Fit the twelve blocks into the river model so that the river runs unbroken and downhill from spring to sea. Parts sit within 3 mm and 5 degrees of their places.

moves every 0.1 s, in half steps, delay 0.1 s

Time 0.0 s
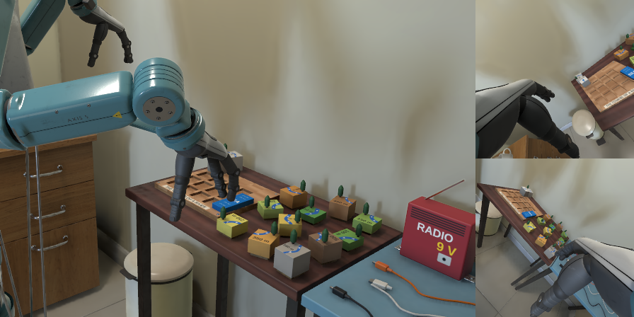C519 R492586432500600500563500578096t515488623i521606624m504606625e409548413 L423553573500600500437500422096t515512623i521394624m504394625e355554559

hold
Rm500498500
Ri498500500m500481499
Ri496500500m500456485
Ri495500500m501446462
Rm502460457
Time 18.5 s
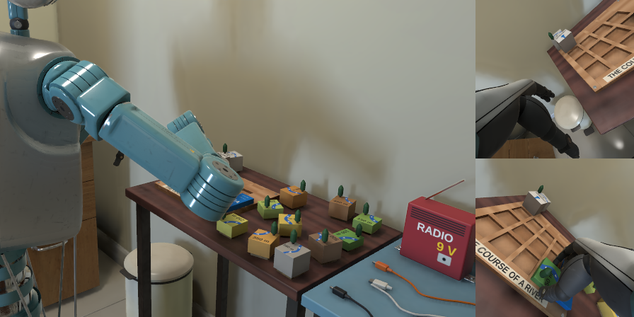C519 R493633550500600500573500568032t515514625i515580625m506543575e494592462 L432628593489598487437483425096t515512623i521394624m504394625e370624566

R500504500t500501500i500498500
Rt501507499i501492499m500500498
Rt501514498i501487498m500500497
Rt501515498i502485498m500500497
R500502500t501517497i502483497m500500497
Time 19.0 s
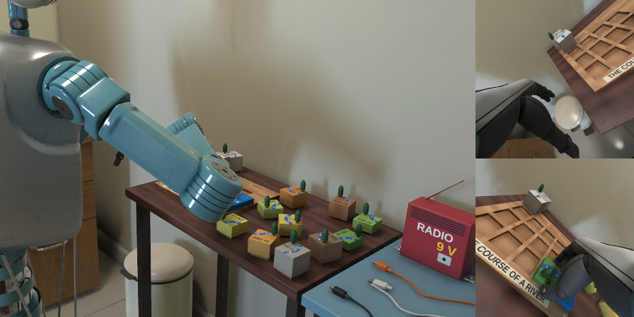C519 R493634550500600500573500568030t515516624i515578625m506543572e494593462 L432628593489598487437483425096t515512623i521394624m504394625e370624566

Rm500500497
Rm500500497
Rm500500497
hold
Rm500500497
Rt501512498i501488498
Rt500504500i500496500m500500501
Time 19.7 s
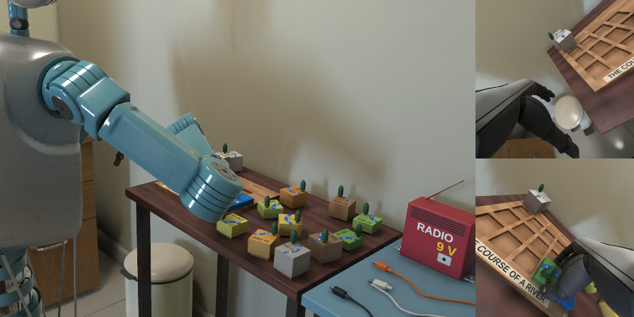C519 R493634550500600500573500568031t515515624i515578625m506543567e494593462 L432628593489598487437483425096t515512623i521394624m504394625e370624566

R500500500t500499500i500501500
Rt500499500i500501500
Rt500498500i500502500
Rt500498500i500502500
Rt500496500i500504500
Rt500497500i500503500m500500501
R500498500m500500504
R500490500m500500505
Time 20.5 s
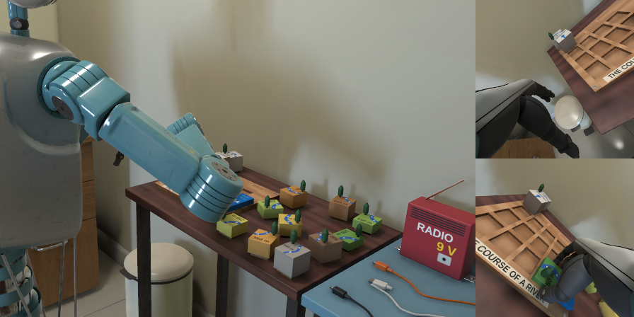C519 R493634550500600500573500568038t515511624i515583625m506543568e494593462 L432628593489598487437483425096t515512623i521394624m504394625e370624566

R504478498500502500500m500500504
R516454491500510500500m500500503
R533434483500520500500
R557436468500534500500e518460491
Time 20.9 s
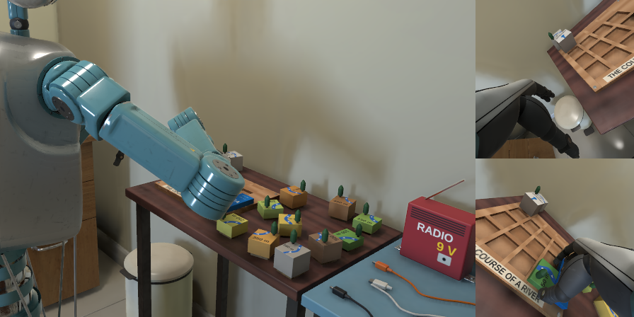C519 R495627548500600500577500564038t515510624i515583625m506543573e496589462 L432628593489598487437483425096t515512623i521394624m504394625e370624566

R580452455500548500500
R597472445500560500500
R605490440500564500500
R609500438500566500500
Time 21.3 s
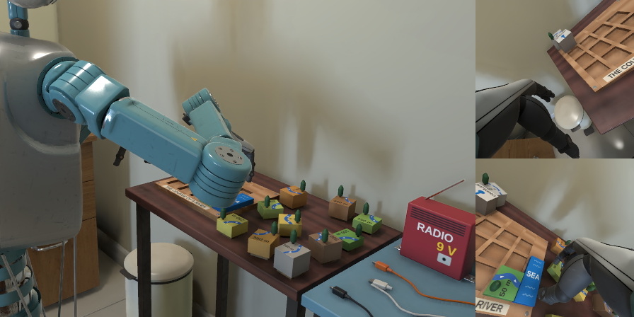C519 R512618538500600500595500532038t515510624i515583625m506543574e498582458 L432628593489598487437483425096t515512623i521394624m504394625e370624566

R609500438498566499500
R609500438498566499500
R609500438498566499500
R609500438499566497500e508498520
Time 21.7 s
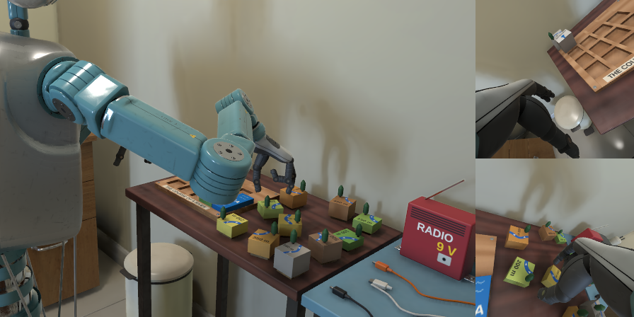C519 R535618525499600500599501484038t515510624i515583625m506543574e499581458 L432628593489598487437483425096t515512623i521394624m504394625e370624566

R608502440499566497500e511498531
R608502440499566497500
R604502442498562499500
R590506452498554499500
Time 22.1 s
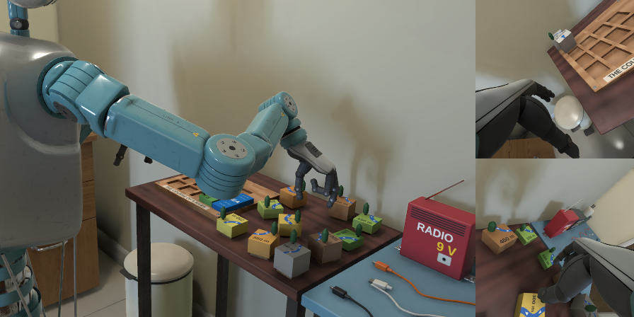C519 R558618512500600500580501440038t515510624i515583625m506543574e501581466 L432628593489599487437483425096t515512623i521394624m504394625e370624566

R570512463498542499500
R544516477499526497500
R522520488499512497500
hold
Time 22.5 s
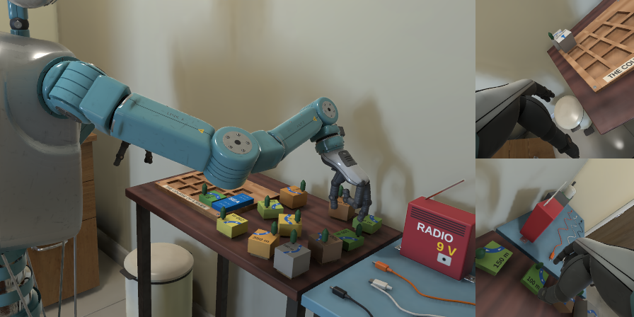C519 R571620504499600501561501421038t515510624i515583625m506543574e502581474 L432628593489598487437483425096t515512623i521394624m504394625e370624566

R502506501
hold
hold
R502506501
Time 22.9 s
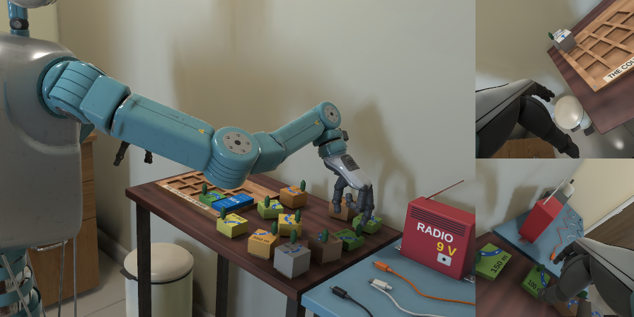C519 R571622504500600500560500420038t515510624i515583625m506543574e502581475 L432628593489598487437483425096t515512623i521394624m504394625e370624566

R502512501
R500528500
R500542500
R500550500
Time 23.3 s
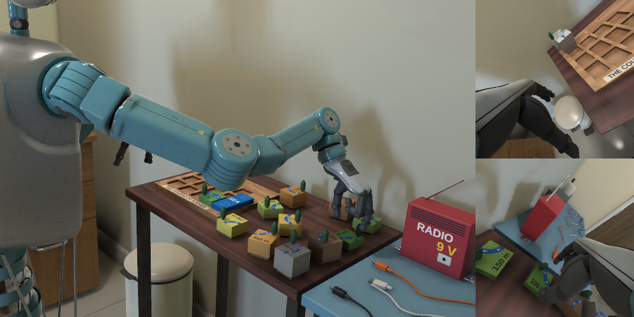C519 R572627504500600500561500420038t515510624i515583625m506543574e502583475 L432628593489598487437483425096t515512623i521394624m504394625e370624566

R500548500t500503500i500497500
R499534502t500505500i500495500
R500518500i500495500
R500508500t500504500i500495500
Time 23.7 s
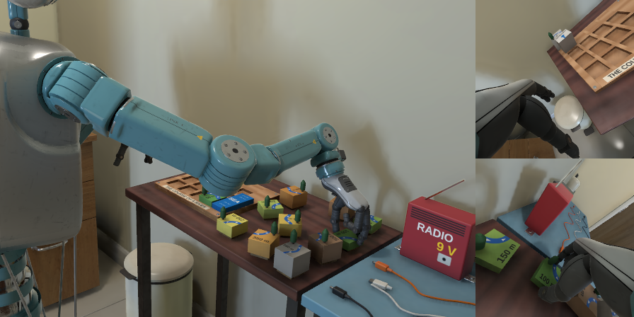C519 R571635504500600500561500420033t515513624i515579625m506543574e501586476 L432628593489598487437483425096t515512623i521394624m504394625e370624566

Rt500499500i500499500
Rt500505500i500495500m500500499
Rt501512499i501489499m500500497
R500498500t501516498i501485498
R495490504500496500500m500500497
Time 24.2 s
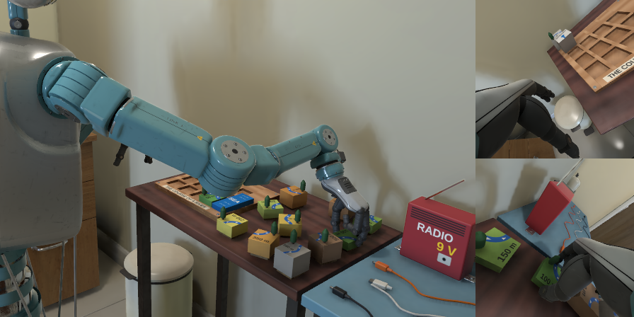C519 R571635504500600500561500420030t515515624i515577625m506543572e501586476 L432628593489598487437483425096t515512623i521394624m504394625e370624566

R484474509500492500500t501517497i502483497m500500497
R460446524500480500500m500500497e503484463
R436418542500466500500m500500497
R412402557500452500500m500500497
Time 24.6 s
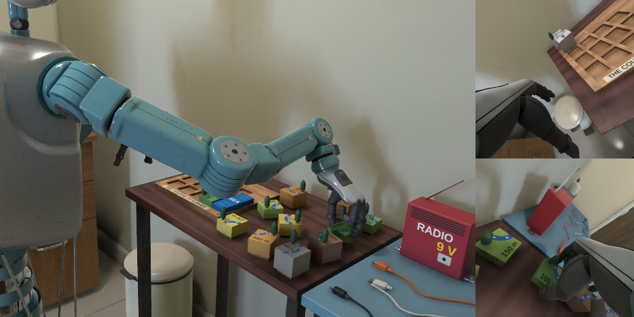C519 R566627508500600500569500427030t515516624i515577625m506543568e501583469 L433628593489598487437483425096t515512623i521394624m504394625e370623566

R396400565499442502500
R387414569499438502500m500500497
R385432572501438503500e508476488
R385462572501438503500e507478497
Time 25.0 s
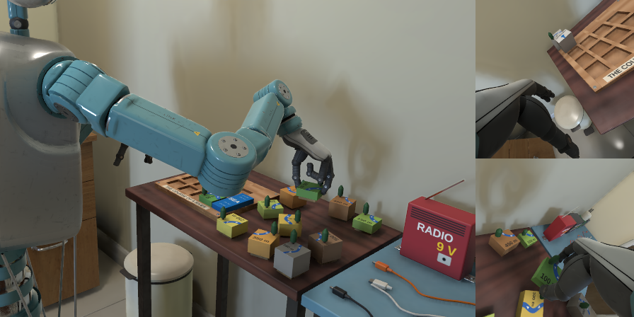C519 R544608522501600500592499461030t515516624i515577625m506543565e501579464 L432628593489598487437483425096t515512623i521394624m504394625e370624566

R385486572499438502500m500501499e507484504
R385498572499438502500e506492516
R385500572501438503500e504506529
R385500575501438503500e503518543
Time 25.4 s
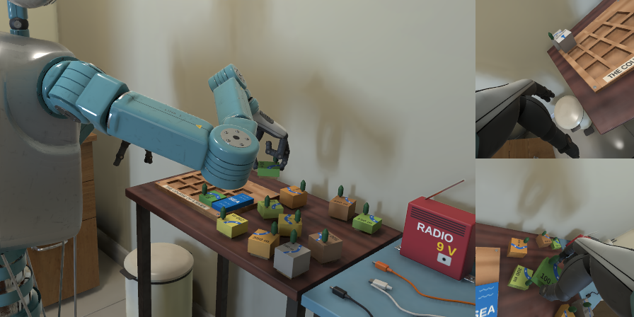C519 R520605537501600499600499505030t515516624i515577625m506544563e502578467 L432628593489598487437483425096t515512623i521394624m504394625e370624566

R385502575501438503500
R387506571501438503500
R392518568502440501500
R409546557502452501500
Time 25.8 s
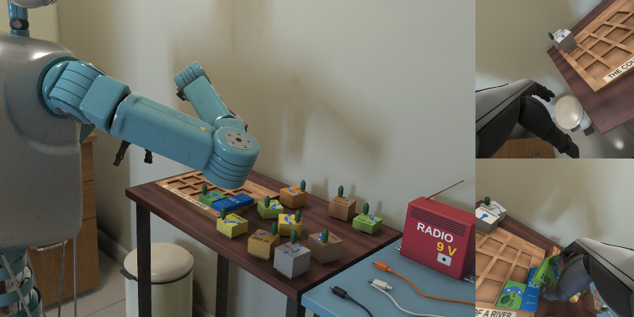C519 R496606552501600500588500548030t515516624i515577625m506544563e502584479 L432628593489598487437483425096t515512623i521394624m504394625e370624566

R432572544501464503500
R460586524501478503500
R483582511502490501500e485526483
R496560502
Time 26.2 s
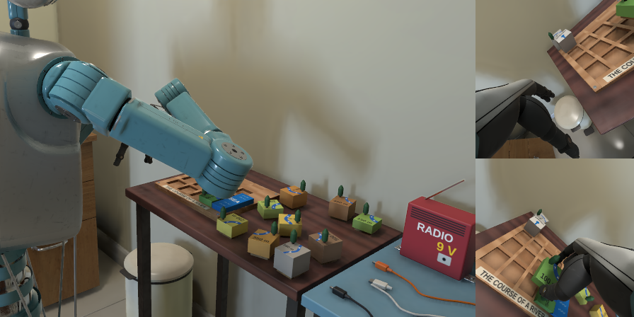C519 R484621560500600500574500567030t515516624i515577625m506544563e498591480 L432628593489598487437483425096t515512623i521394624m504394625e370624566

R500534500
R500514500500500500500
hold
hold
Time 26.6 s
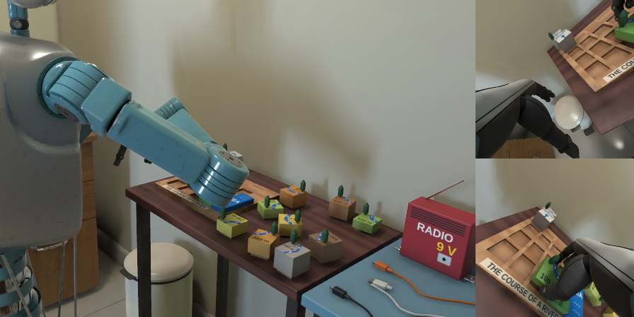C519 R483627560500600500574500568030t515516624i515577625m506544563e497593478 L432628593489598487437483425096t515512623i521394624m504394625e370624566

R498506499
R499514497
R499516497
R502514497
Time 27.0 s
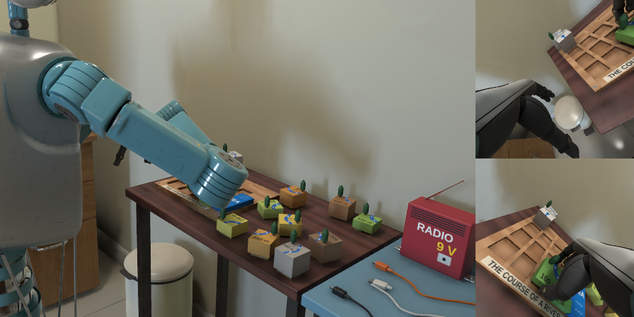C519 R483630560500600500574500568030t515516624i515577625m506544563e497593478 L432628593489598487437483425096t515512623i521394624m504394625e370624566

R501514498
R500512500
R500510500
R500510500
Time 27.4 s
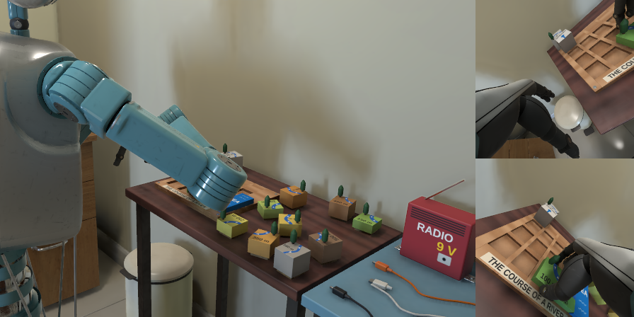C519 R484632560500600500574500568030t515516624i515577625m506544563e496594477 L432628593489598487437483425096t515512623i521394624m504394625e370624566

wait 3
Rt501508499i501491499
R500498500t500499500i500499500
Ri500501500
R500498500t500499500i500502500
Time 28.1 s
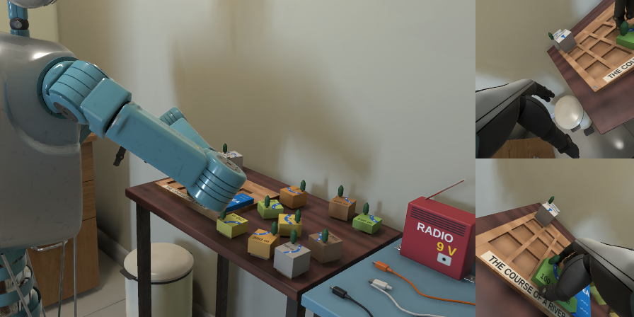C519 R484633560500600500574500568033t515514624i515578626m506544563e496594477 L432628593489598487437483425096t515512623i521394624m504394625e370624566

Rt500499500i500502500
Rt500498500i500502500
Rt500496500i500504500m500499504
Rt500497500m500499507
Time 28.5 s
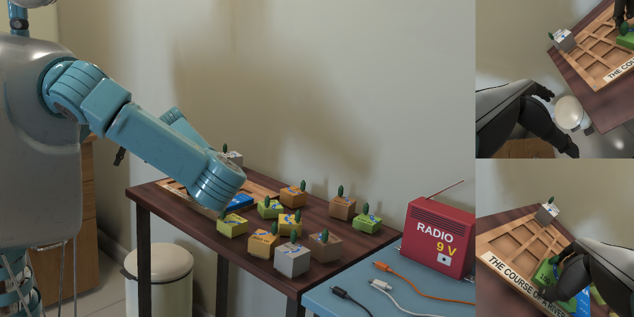C519 R484633560500600500574500568036t515512624i515581626m506544564e496594477 L432628593489598487437483425096t515512623i521394624m504394625e370624566

R500498500i500502500m500499507
R500490500m500500506
R503478499
R518450495498500499500m500501503
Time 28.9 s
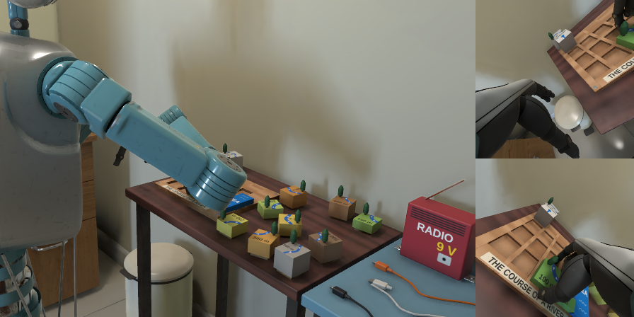C519 R484631560500600500574500568038t515510624i515583626m506543573e497594477 L432628593489598487437483425096t515512623i521394624m504394625e370624566

R537424488
R567416480497498498500
R592426470498496496500e524430449
R613452465498496496500
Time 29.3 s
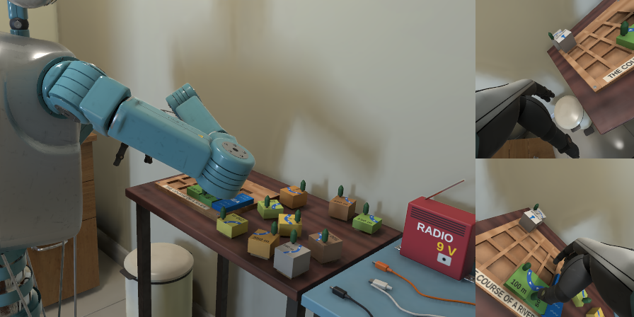C519 R497615555502600498573500569039t515510624i515583626m506544574e501583471 L432628593489598487437483425096t515512623i521394624m504394625e370624566

R621476463495496497500
R624494462495496497500
R625498461496496495500
R623500460496496495500
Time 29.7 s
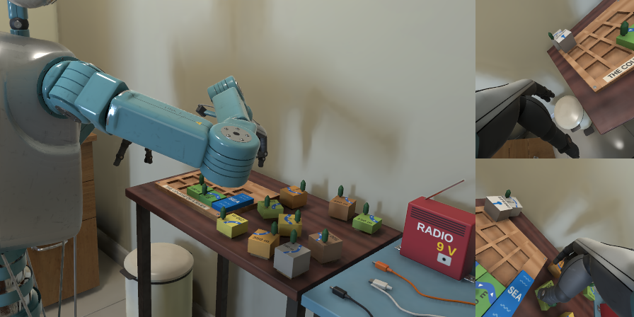C519 R523612547504600495571501571039t515510624i515583626m506544574e502574459 L432628593489598487437483425096t515512623i521394624m504394625e370624566

R623500460496496495500
R624500462497496493500
R624500462497496493500
R622502461496496495500
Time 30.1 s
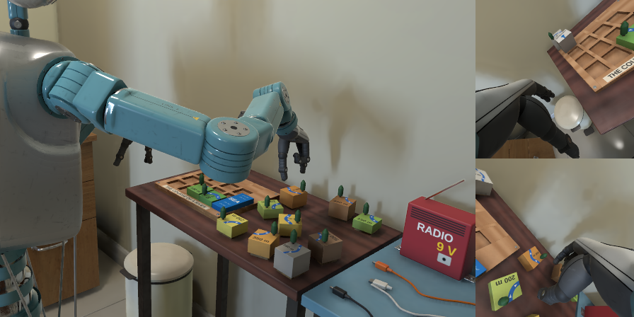C519 R549612539508599493568500573039t515510624i515583626m506544574e502571457 L432628593489598487437483425096t515512623i521394624m504394625e370624566

R624502462496496495500
R624502462496496492500
R619508462
R603528468496498495500
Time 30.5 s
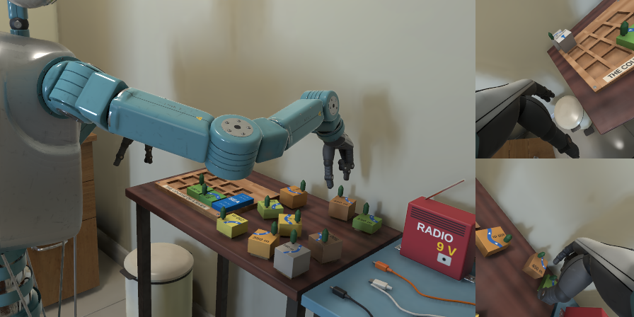C519 R575612530511599491567500575039t515510624i515583626m506544574e504572466 L432628593489599487437483425096t515512623i521394624m504394625e370624566

R584546475496498495500
R553544485
R526532493498498496500
R508516498
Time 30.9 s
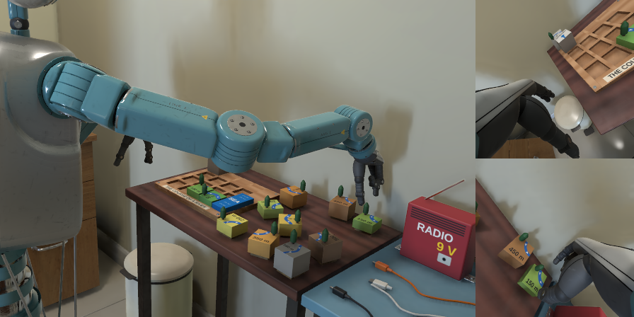C519 R588620526513599489565500576039t515510624i515583626m506544574e505573477 L432628593489598487437483425096t515512623i521394624m504394625e370624566

hold
hold
hold
R499504502
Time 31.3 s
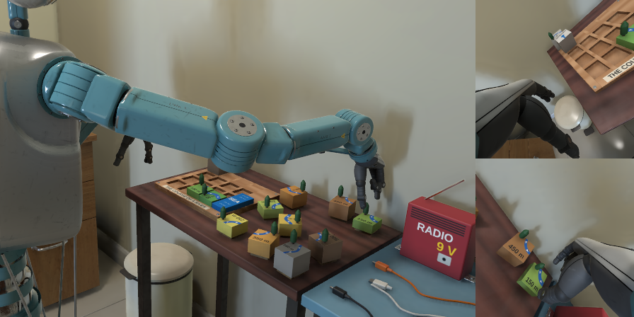C519 R588621526513598489565500576039t515510624i515583626m506544574e505574477 L432628593489598487437483425096t515512623i521394624m504394625e370624566

R500512500
R500528500499500502500
R502542501
R501550503
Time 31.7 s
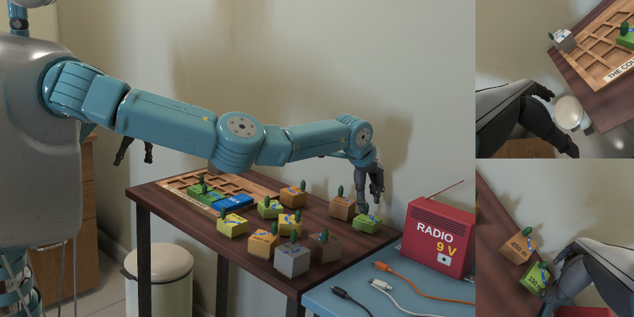C519 R588626526513599489565500576039t515510624i515583626m506544574e505575479 L432628593489598487437483425096t515512623i521394624m504394625e370624566

R500548500t500503500i500498500
R500536500t500505500i500495500
R500518500t500505500
R499506502t500504500i500495500
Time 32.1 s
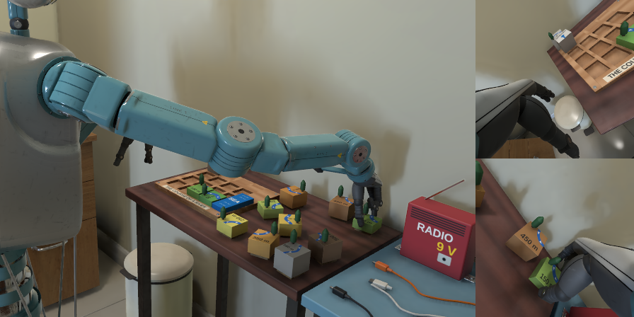C519 R588634526513599489565500576033t515513624i515580626m506544574e504578482 L432628593489598487437483425096t515512623i521394624m504394625e370624566

R500502500t500499500i500495500
Rt500503500i500496500
Rt501510499i501491499m500500497
Rt501517498i501487498
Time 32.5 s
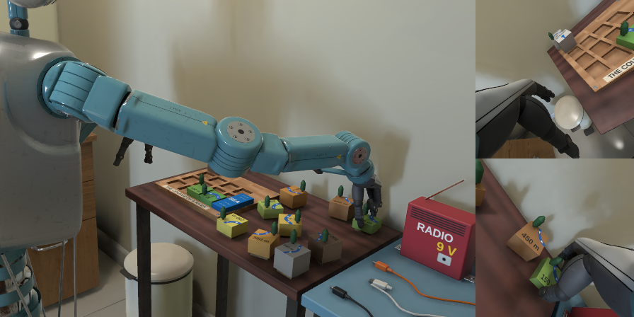C519 R588634526513599489565500576032t515514624i515577626m506544574e504578482 L432628593489598487437483425096t515512623i521394624m504394625e370624566

Ri501486498m500500497
R500500500t501518497i501483497m500500497
R500490500m500500497
R500476500m500500497
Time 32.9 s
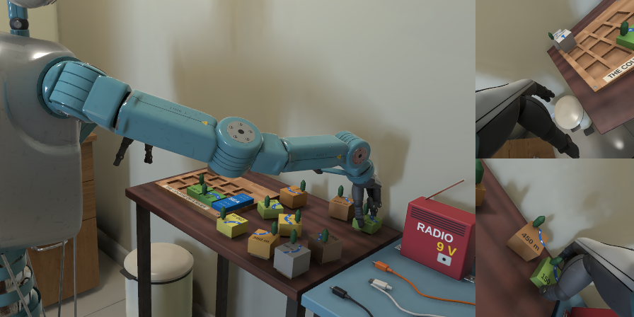C519 R588634526513599488565501576030t515515624i515577626m506544569e504578482 L432628593489598487437483425096t515512623i521394624m504394625e370624566

R496448502500504500500i502483497m500500497e506478473
R487422506500508500500
R463418516500518500500m500500497
R437432530500532500500
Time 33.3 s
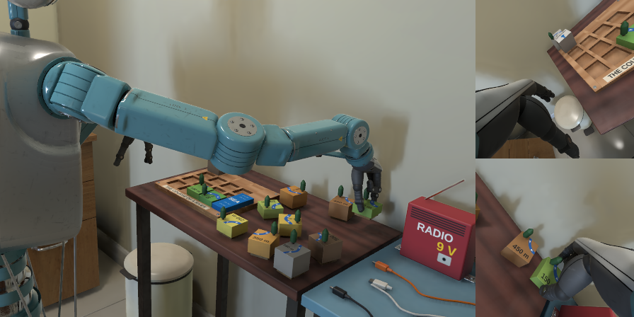C519 R585620528512598487570500571030t515515624i515577626m506544566e505573474 L432628593489598487437483425096t515512623i521394624m504394625e370624566

R409460543500546500500m500500497
R392482550502556501500
R383496556502560501500
R382500558502562501500
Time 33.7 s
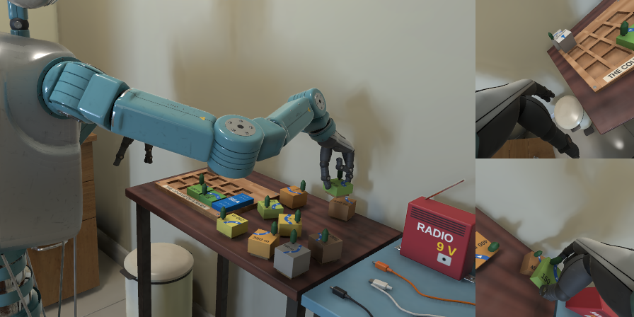C519 R563614537507598484592500540030t515515624i515577626m506544563e504575470 L432628593489598487437483425096t515512623i521394624m504394625e370624566

R380500557499562502500
R383500556499560502500
R401500547499550502500e492520581
R421500539499540502500e491512568
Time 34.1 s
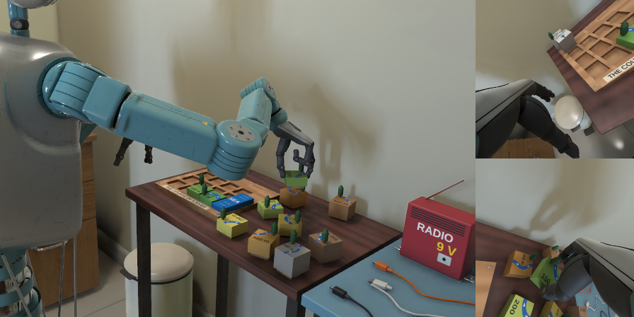C519 R540614548500598483600500500030t515515624i515577626m506544563e503580485 L432628593489598487437483425096t515512623i521394624m504394625e370624566

R432500534501534503500e500480558
R431502535501534503500e513434552
R428500536499538502500t500517498m500501500e514404558
R425500534499542502500e503406567
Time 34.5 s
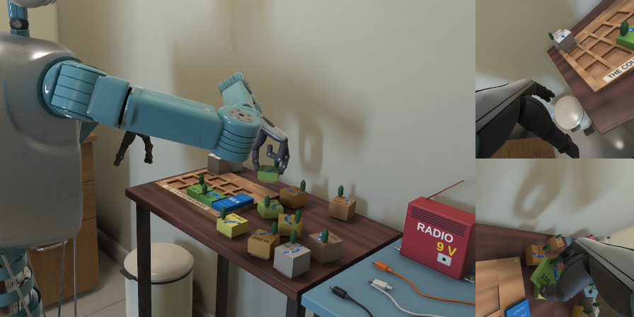C519 R525615556495598483597500474030t515515624i515577626m506544563e504570497 L432628593489598487437483425096t515512623i521394624m504394625e370624566

R416500535500546500500e488420579
R402508543500552500500e472438592
R397520547499556502500e459460600
R405542545501550503500e454482590
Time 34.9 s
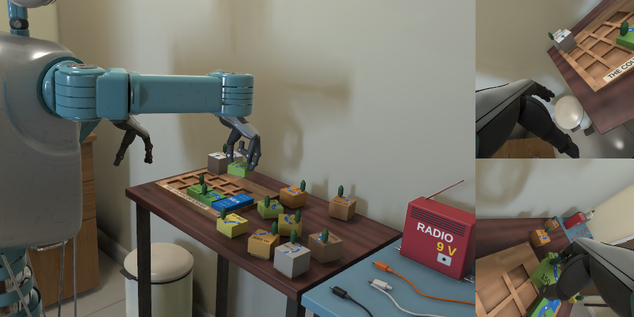C519 R505617564490598486581500441031t514515625i515577626m506545563e499556516 L432628593489598487437483425096t515512623i521394624m504394625e370624566

R426552532502538501500e459498572
R455542518500524500500e472504542
R480526508500512500500e486506522
R493512503e496502507
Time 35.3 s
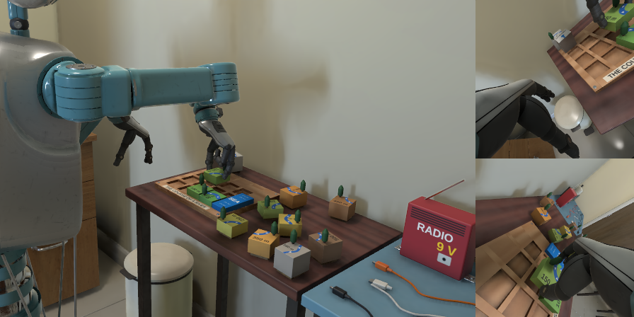C519 R494625569488599488568499426031t514515625i515577626m506545563e493556526 L432628593489598487437483425096t515512623i521394624m504394625e370624566

hold
hold
R501504498501498503500
R503508499501496503500e500496500
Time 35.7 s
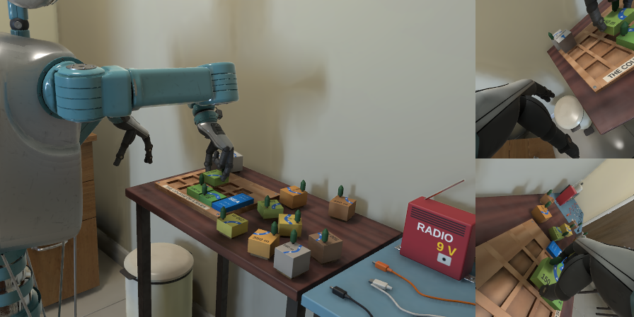C519 R494626569487598488568500427031t514515625i515577626m506545563e493556526 L432628593489598487437483425096t515512623i521394624m504394625e370624566

R501512498e497492505
R500514500500498500500e496494507
R499514497e497496505
R499514497e498496503
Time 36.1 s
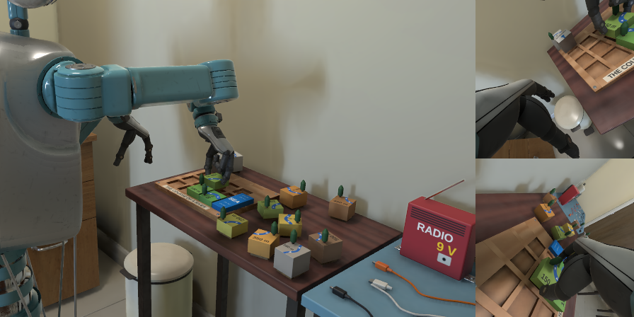C519 R494629569487598488569500428031t514515625i515577626m506545563e493555527 L432628593489598487437483425096t515512623i521394624m504394625e370624566

R499512497e497496505
R500512500e497498505
R502510501e497500505
R500510500
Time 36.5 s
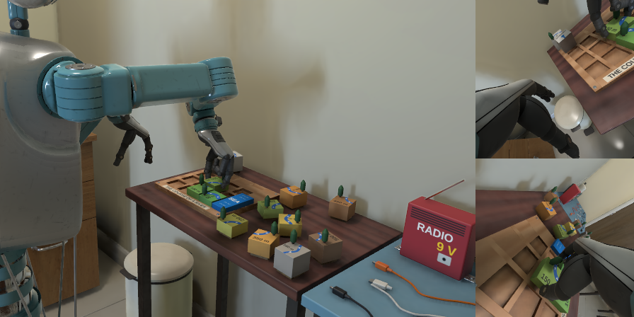C519 R494631569487598488569500428031t515515625i515577626m506545563e492555528 L432628593489598487437483425096t515512623i521394624m504394625e370624566

R498508499
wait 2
Rt500509499i501491499
R500500500t501500500i500499500
Rt500499500i500501500
Rt500499500i500502500
Rt500498500i500502500
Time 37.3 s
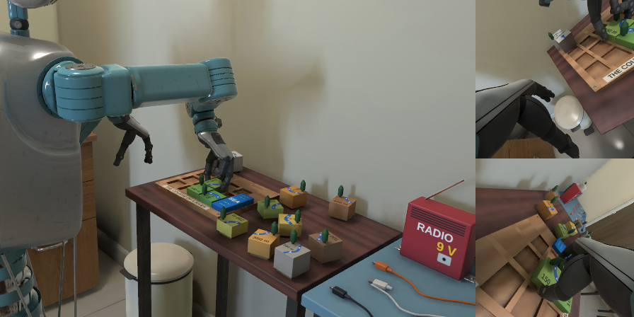C519 R494632569487598488569501428035t514513625i514580626m506545563e492555528 L432628593489598487437483425096t515512623i521394624m504394625e370624566

Rt500498500i500502500
Rt500496500i500505500m500499504
Rt500497500i500504500m500500506
R500498500t501499500i501502500m500500506
R501490498m500500506
R504480498m500499505
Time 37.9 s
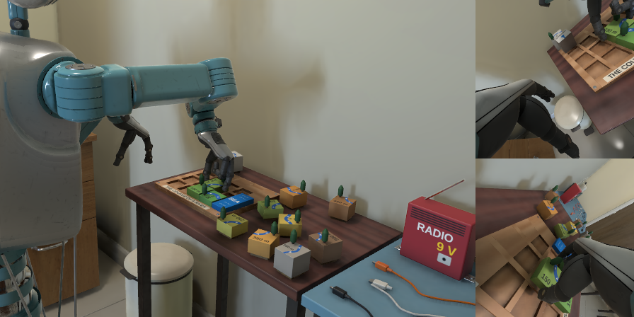C519 R494632569487598488569500428039t515510625i515584626m506544569e492555528 L432628593489598487437483425096t515512623i521394624m504394625e370624566

R511458491501504498500m500499504
R524436482502510497500e514448476
R546428463503518495500e521438461
R566438448504526493500e529450442
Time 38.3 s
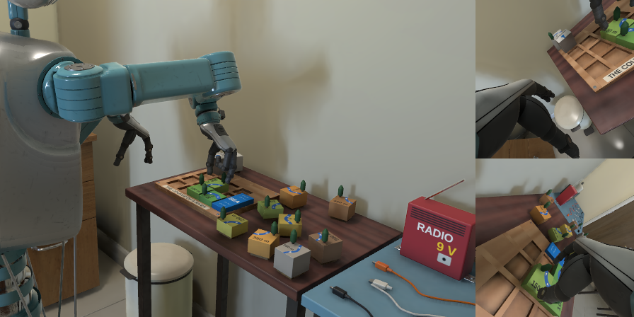C519 R498622566488599490566500425038t515510625i515583626m506543574e495546522 L432628593489598487437483425096t515512623i521394624m504394625e370624566

R582462435506532492500e534472431
R590484430507534490500
R593496430506536487500
R589502432503534488500
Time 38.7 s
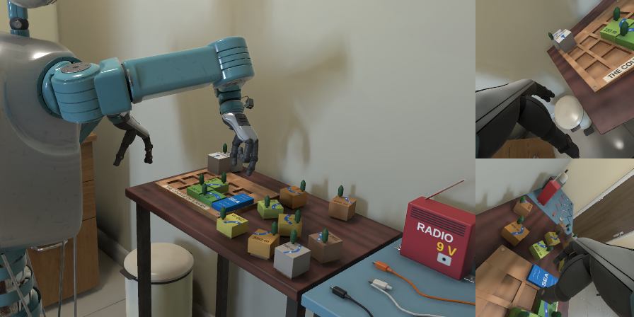C519 R515615552493600497546501411038t515510625i515583626m506543574e502542508 L432628593489598487437483425096t515512623i521394624m504394625e370624566

R575514442502528489500
R557524454503522492500
R536526471502514494500
R519522486499508497500
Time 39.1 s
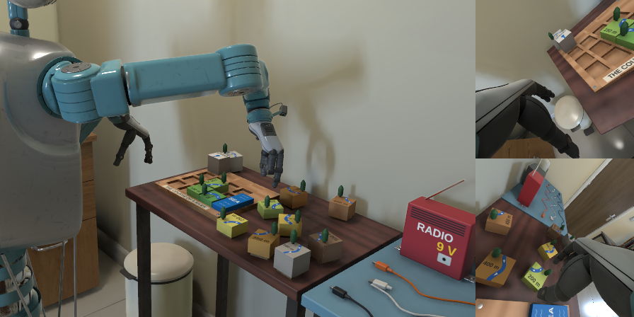C519 R530618541499600500528500404038t515510625i515583626m506543574e505546501 L432628593489598487437483425096t515512623i521394624m504394625e370624566

R505514496
hold
R500500500
hold
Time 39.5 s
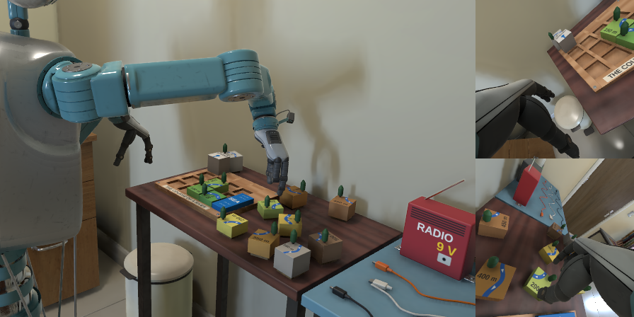C519 R531620540500600500526500403038t515510625i515583626m506543574e505547501 L432628593489598487437483425096t515512623i521394624m504394625e370624566

hold
R500504500
R500510500501500498500
R500526500
R500540500
